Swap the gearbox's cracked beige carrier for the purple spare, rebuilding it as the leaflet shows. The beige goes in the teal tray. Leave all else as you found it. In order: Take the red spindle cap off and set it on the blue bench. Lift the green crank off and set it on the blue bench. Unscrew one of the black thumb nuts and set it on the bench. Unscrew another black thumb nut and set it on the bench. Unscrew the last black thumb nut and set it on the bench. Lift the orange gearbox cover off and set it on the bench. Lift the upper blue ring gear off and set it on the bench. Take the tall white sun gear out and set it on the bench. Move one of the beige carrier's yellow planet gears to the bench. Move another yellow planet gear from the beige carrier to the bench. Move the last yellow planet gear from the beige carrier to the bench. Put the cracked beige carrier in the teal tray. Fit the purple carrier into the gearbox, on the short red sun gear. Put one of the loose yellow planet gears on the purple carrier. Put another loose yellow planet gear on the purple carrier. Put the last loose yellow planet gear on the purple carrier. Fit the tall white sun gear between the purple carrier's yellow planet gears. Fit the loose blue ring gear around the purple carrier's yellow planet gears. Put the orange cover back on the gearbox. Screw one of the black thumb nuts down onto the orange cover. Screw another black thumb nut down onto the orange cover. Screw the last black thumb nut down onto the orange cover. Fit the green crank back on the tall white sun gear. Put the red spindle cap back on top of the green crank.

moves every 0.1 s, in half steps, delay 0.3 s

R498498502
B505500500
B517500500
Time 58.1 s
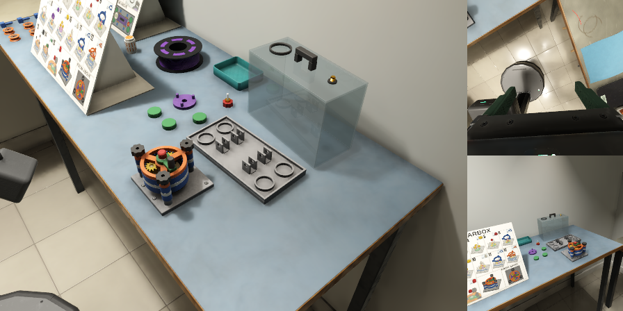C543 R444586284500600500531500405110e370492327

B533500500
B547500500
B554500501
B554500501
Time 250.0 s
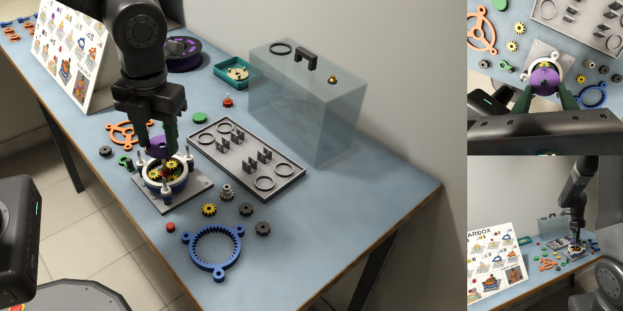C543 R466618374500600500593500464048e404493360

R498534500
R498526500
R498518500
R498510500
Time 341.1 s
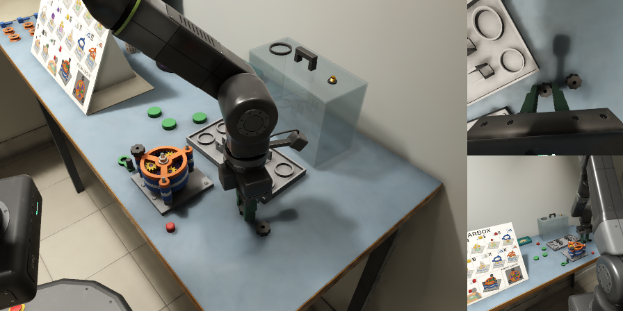C543 R506643358500600500534500406025e446514362

R498488502
R498476502500494500500
R498462500500470500500
R498450500500442500500
R498434500500416500500
R492424501498396500500
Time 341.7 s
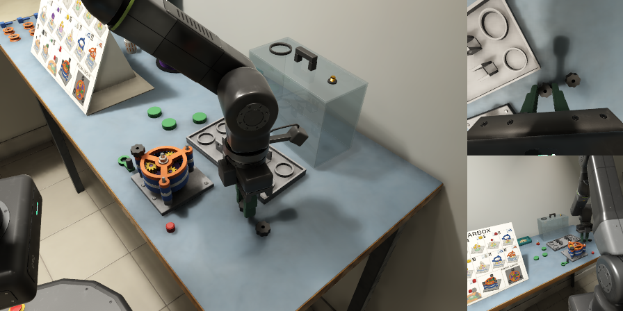C543 R506640359500600500538500408025e444513361

R480428501498386500500
R467440504500382500500
R451458506500382500500
R437472506500382500500
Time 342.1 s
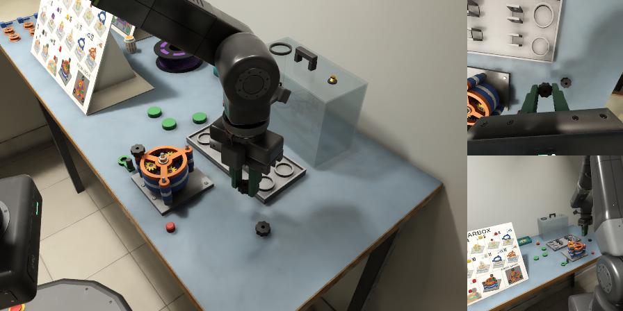C543 R505626359500600500587500451025e436507360

R422486508500382500500
R414494509500382502500
R410498511500384502500
R414500509500388500500
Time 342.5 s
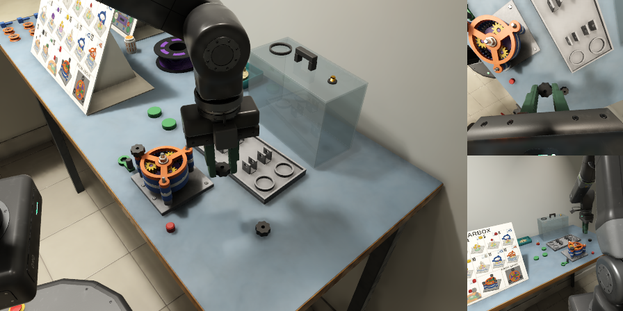C543 R494618360500600500594500535024e424500358

R427502507500404500500
R443504507500424500500
R465510504500448502500
R486514502500470500500
